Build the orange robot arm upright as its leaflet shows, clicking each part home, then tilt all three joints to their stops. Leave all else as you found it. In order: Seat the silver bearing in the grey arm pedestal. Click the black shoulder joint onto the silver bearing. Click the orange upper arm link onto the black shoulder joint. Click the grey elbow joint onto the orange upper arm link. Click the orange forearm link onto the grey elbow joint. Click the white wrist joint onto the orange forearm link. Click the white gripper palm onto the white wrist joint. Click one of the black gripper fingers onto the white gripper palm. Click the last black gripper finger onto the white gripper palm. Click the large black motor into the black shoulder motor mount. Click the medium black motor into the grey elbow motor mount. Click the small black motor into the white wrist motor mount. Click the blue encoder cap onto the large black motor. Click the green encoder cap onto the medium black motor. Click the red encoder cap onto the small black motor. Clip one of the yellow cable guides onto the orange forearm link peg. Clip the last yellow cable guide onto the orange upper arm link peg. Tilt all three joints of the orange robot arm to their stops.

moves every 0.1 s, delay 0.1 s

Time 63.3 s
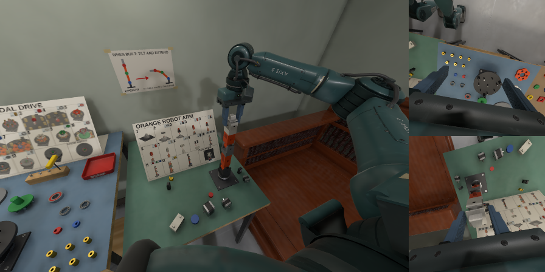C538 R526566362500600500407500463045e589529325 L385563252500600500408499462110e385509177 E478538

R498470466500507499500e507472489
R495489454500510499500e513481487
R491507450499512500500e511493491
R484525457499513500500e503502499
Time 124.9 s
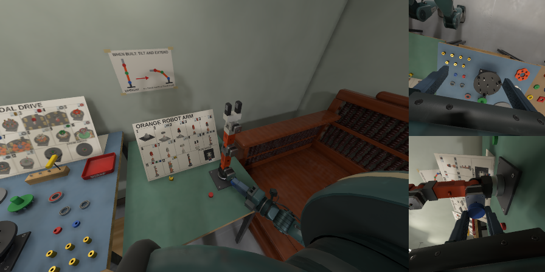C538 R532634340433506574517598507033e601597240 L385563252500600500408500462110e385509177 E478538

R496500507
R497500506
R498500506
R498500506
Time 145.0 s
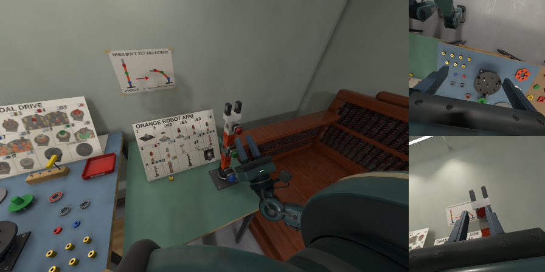C538 R530570341467449580591504540034e614585265 L385563252500600500408499462110e385509177 E478538

R467520508470498499500e479525506
R465523510471501498500e466534517
R462527511470503497500e453539527
R458532513469505495500
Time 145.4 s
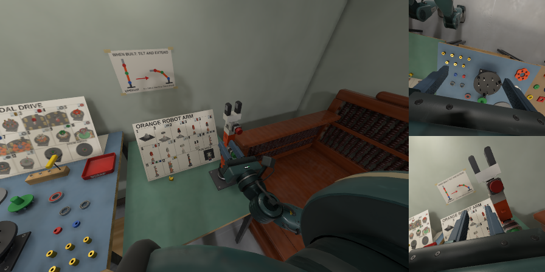C538 R516579343465490593591521537034e605595268 L385563252500600500408499462110e385509177 E478538

R455535513468506494500
R452538512467507494500
R454538510469507493500
R458539509471506493500
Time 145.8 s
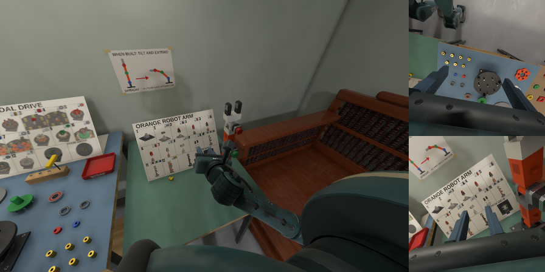C538 R496594349476537590595527515034e573611282 L385563252499600500408499462110e385509177 E478538

R460542509473506494500
R463544509476505494500
R465546509478504493500e451491507
R469548508480503493500
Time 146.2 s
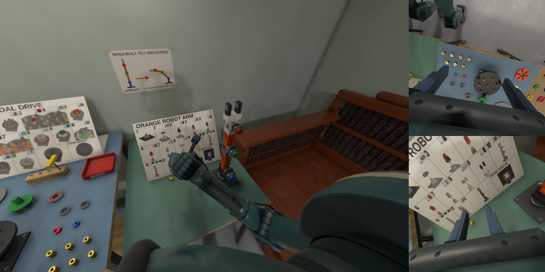C538 R479612353489571569598519497034e544610290 L385563252500600500408499462110e385509177 E478538

R471549508482503494500
R472550509483503494500
R473549508484502495500
R479539506488501496500
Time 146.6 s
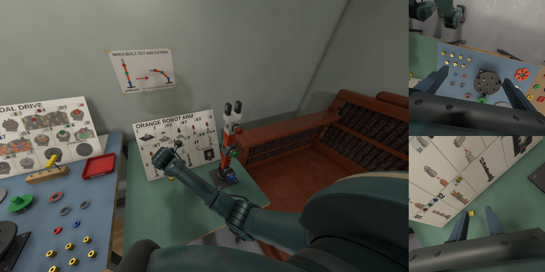C538 R465634357500589546599506488034e526604293 L385563252500600500408499462110e385509177 E478538

R485527505492501497500
R493515503496501499500
hold
hold
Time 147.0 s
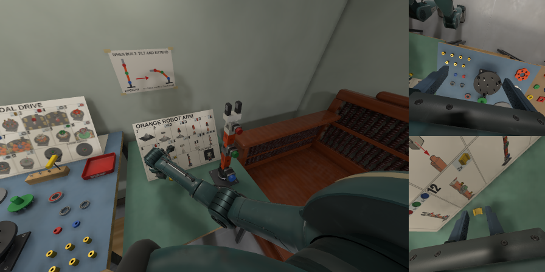C538 R458646358506594533599498486034e516597297 L385563252500600500408499462110e385509177 E478538

hold
hold
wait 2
R500501501
hold
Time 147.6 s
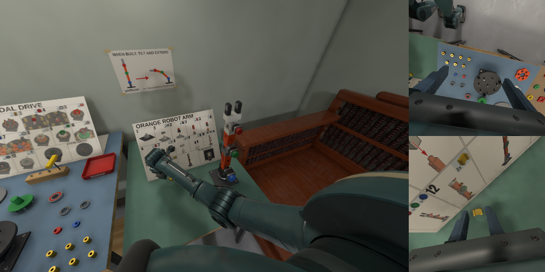C538 R458646359505594533599499486034e516597297 L385563252500600500408500462110e385509177 E478538

hold
hold
R500510500
R500520500501501500500
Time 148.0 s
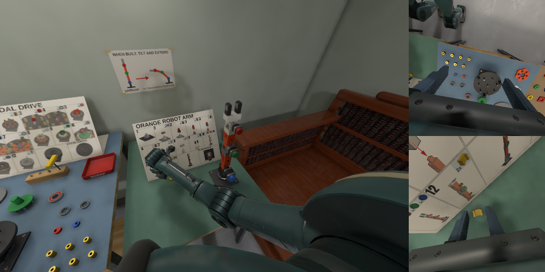C538 R458647359505594533599499486034e516597297 L385563252500600500408500462110e385509177 E478538

R500519500
R500511500500501500467
R500505500
hold
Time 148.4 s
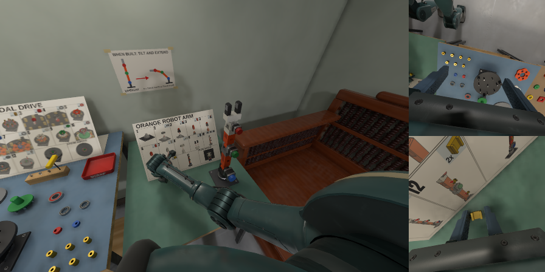C538 R458654359506594534599499485026e515597297 L385563252500600500408500462110e385509177 E478538

hold
R500498500
R500486500
R500471500
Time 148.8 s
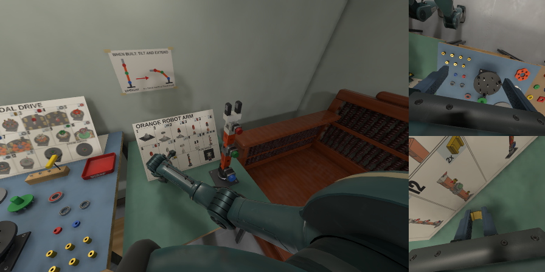C538 R458653359506594534599499485020e515597297 L385563252500600500408500462110e385509177 E478538

R500456500
R502447500501500500500e499497504
R507445499504498501500e504502501
R514448496509497502500
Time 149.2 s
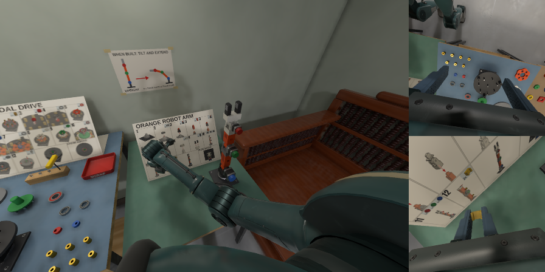C538 R458633359505593535599500486020e516596298 L385563252500600500408500462110e385509177 E478538

R525457494516495503500
R533466492522493503500
R540471491526492503500
R545472492528492504500
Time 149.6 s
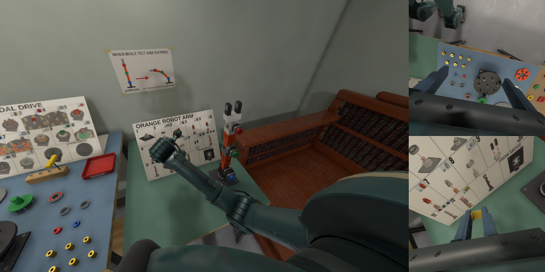C538 R470614356496581559600508496020e529604296 L385563252500600500408500462110e385509177 E478538

R549471493530492504500
R551472493530493503500
R551472492530493503500e583496479
R550472492531493503500
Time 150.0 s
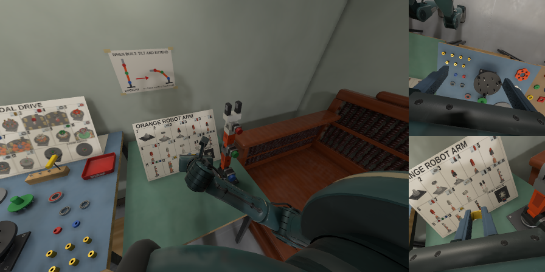C538 R492602352483547587599512513020e561610290 L385563252500600500408500462110e385509177 E478538

R550472492531493503500
R551471491531492503500
R551473493532492503500
R549477496532493503500
